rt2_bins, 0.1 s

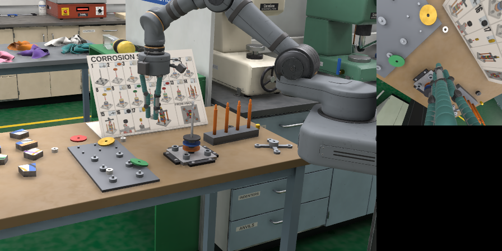R 660 -78 916, 1 1 -100, 80 -60 0, 18. Camera -2 1298 1401, 35 -88 -32, -93 -37 3

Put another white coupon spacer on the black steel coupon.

0 113 129 140 128 128 128 234
